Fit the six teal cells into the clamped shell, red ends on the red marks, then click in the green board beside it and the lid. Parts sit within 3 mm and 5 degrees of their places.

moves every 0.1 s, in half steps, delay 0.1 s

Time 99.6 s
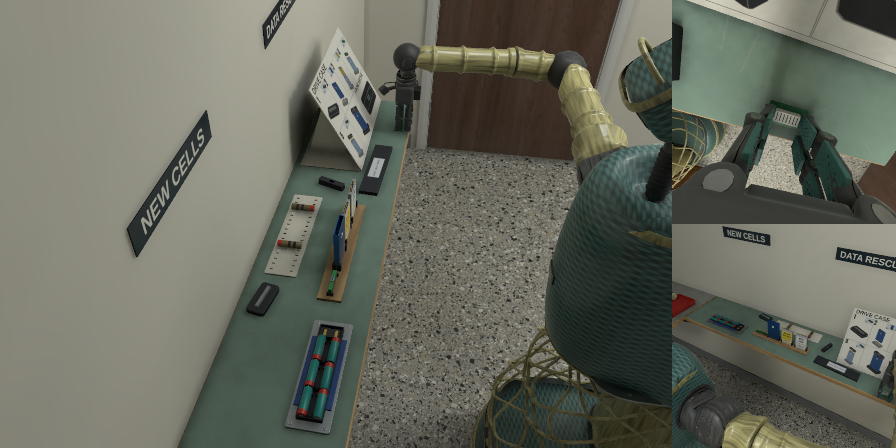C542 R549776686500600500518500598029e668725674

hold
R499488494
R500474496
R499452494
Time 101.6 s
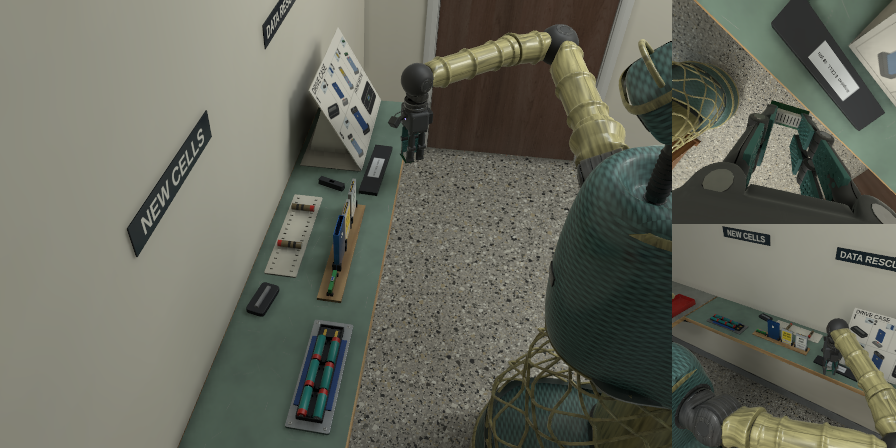C542 R550757615500600501471499596028e655702671

R493500393498478501500e442438478
R490500397497478499500e433436474
R486502398497480499500e426436468
R480502395498480501500e418436461
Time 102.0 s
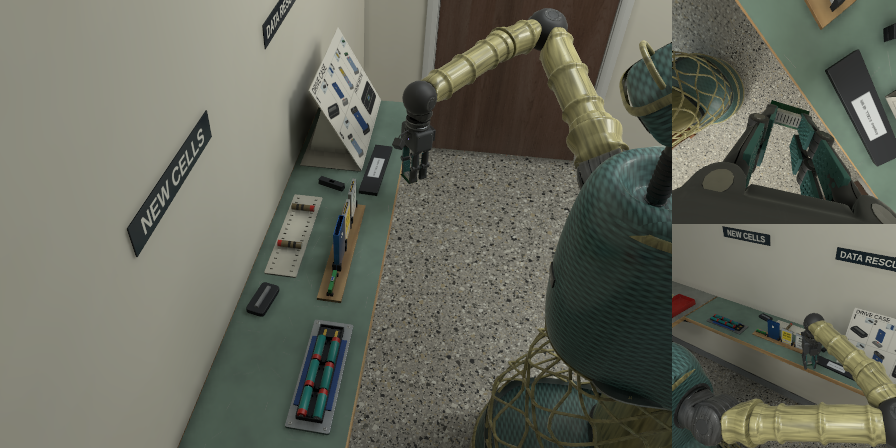C542 R549757592500600501456499590028e642688666

R478498394498478501500e416438455
R472500396498478501500e410442449
R468502400497478499500e406450444
R463500400497478499500e407456441
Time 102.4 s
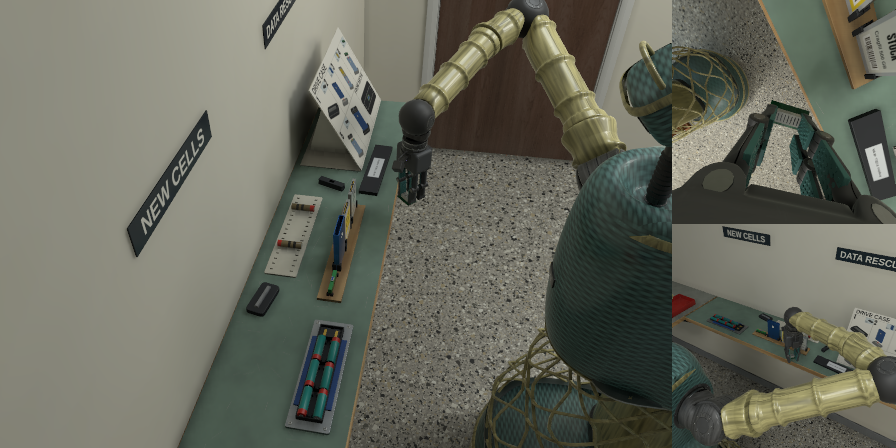C542 R544757569500600501442499581028e622673655

R459500400496478502500e409462436
R455500402496478502500e410468433
R450500406498480501500e411476431
R447502408498480501500e413484430
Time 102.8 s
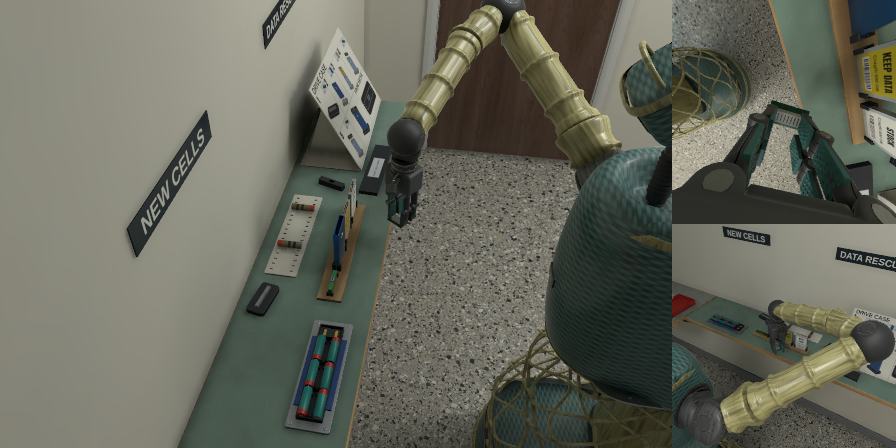C542 R536757548501600501429500570028e602664640

R446502406498478501500e416488428
R445500409498478501500e420492427
R443500410499480503500e425496427
R443500410499480503500e426502426
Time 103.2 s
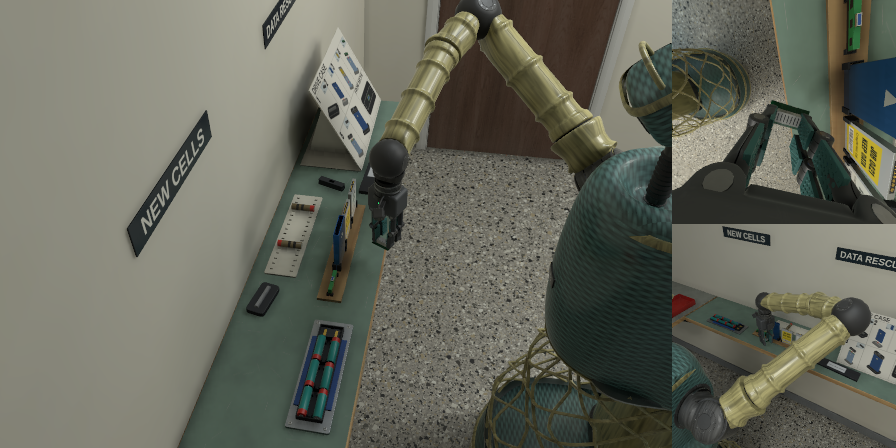C542 R525757528501600501419500558028e583661624

R445502409498480501500e430506424
R444502407498480501500e434508423
R444500407498478501500e438512423
R443500410498478501500e441516424
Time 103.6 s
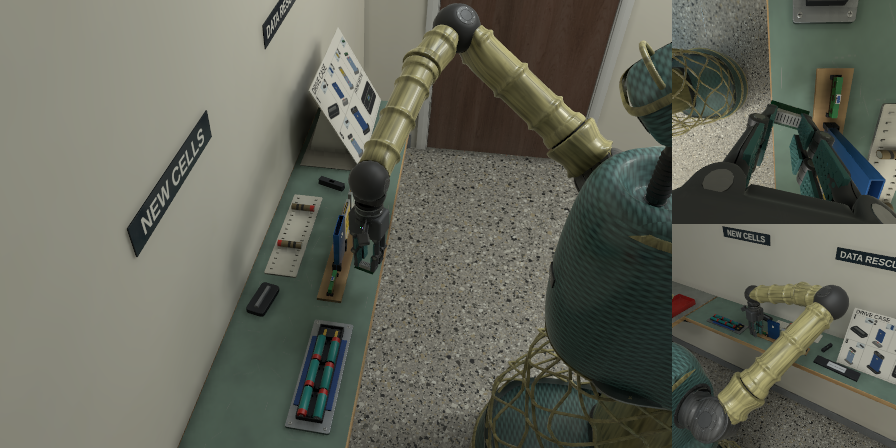C542 R513757507501600501411500545028e568661606

R443500410499480503500e444518422
R445502409499480503500e448520420
R445502409498480501500e452522419
R450514420498482501500e455526426
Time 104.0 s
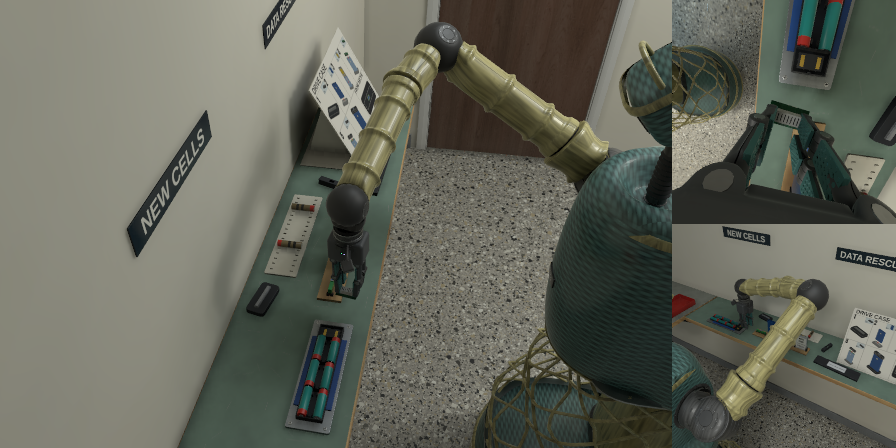C542 R501757487500600501405500530028e555665588

R458530433499484503500e460532437
R473540455499490503500
R486538480498496501500
R494526496
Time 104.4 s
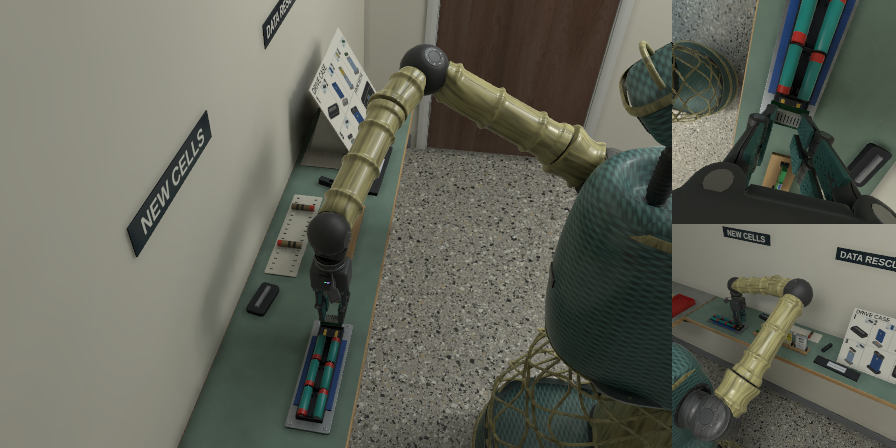C542 R493763473501600501402500519028e547671574

hold
hold
hold
hold
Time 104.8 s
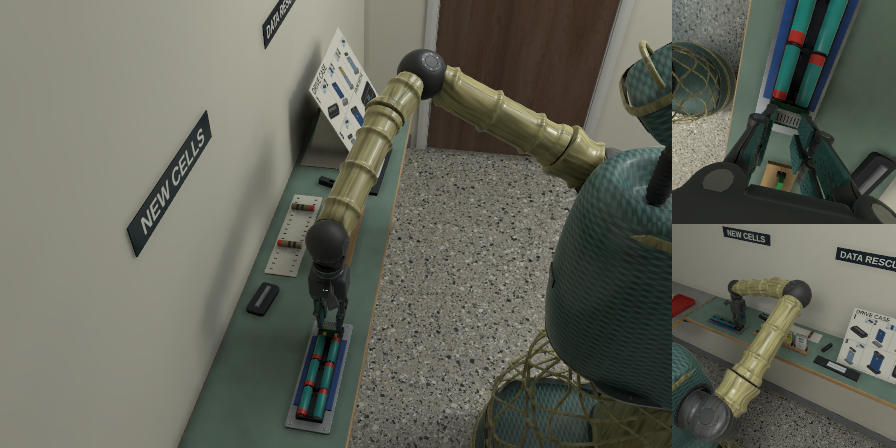C542 R492766472500600500402500519028e546673573

hold
R502502504
R501504506
R500502504
hold
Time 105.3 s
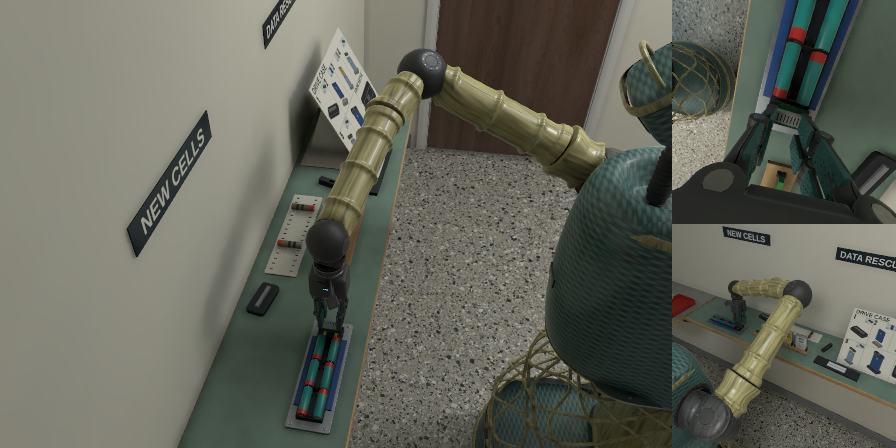C542 R492767473500600500402500519028e546673574

hold
R500508500
R501518502
R501520502
R500518500e495512503
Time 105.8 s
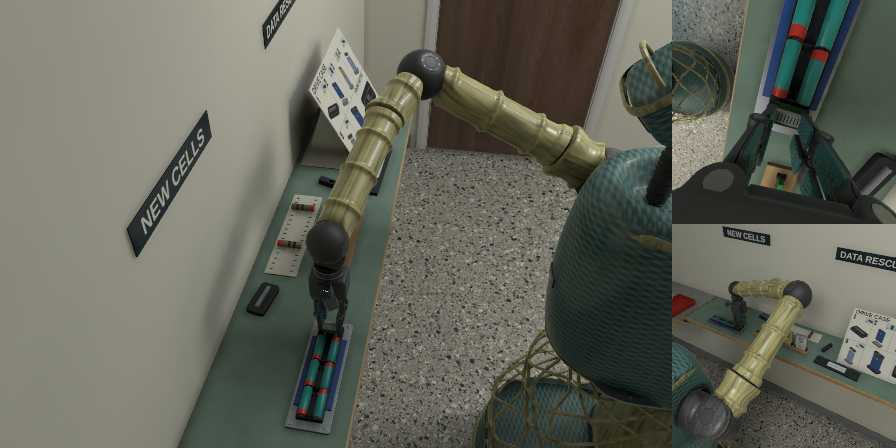C542 R492768473500600500402500519028e546674574

R500520500e495514503
R501524502e496512500
R501528502e495512498
R501534502e494512496
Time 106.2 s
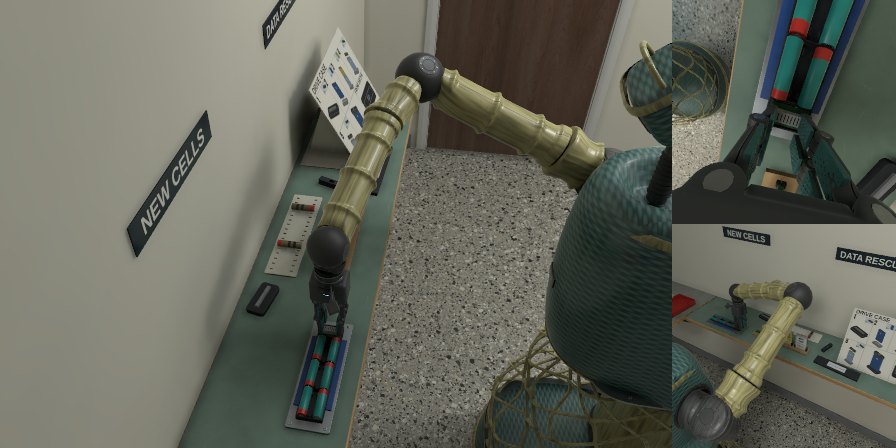C542 R492771473500600499402500519028e545676574

Re493510494
R499530503502498499500
hold
hold
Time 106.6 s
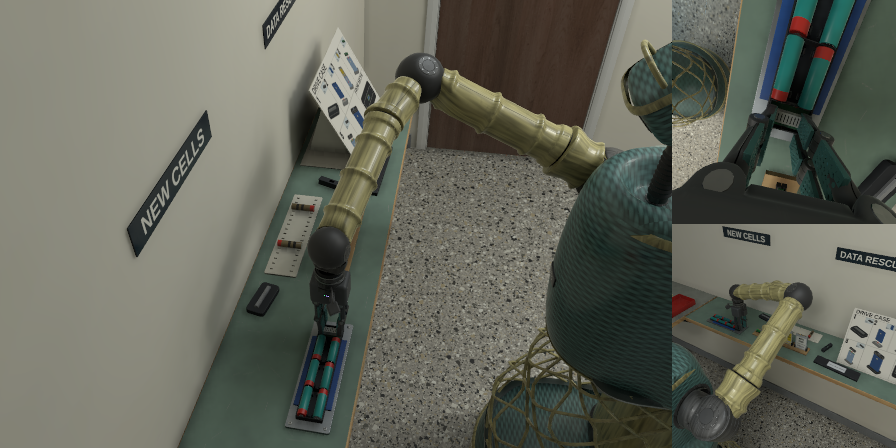C542 R492772473499600499402500519028e545676574

R499520503
R499512503
R499504503
R499496503
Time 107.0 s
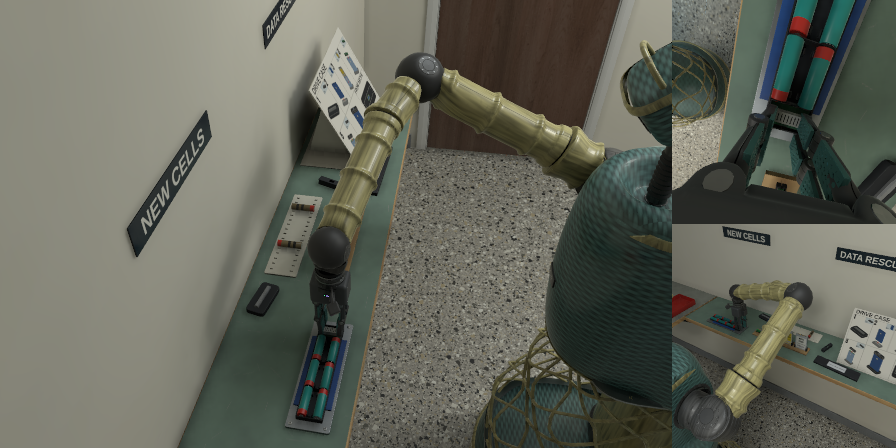C542 R492772473499600499402500519028e545676574

hold
hold
hold
R499500503503500501510
R499500503503500501508
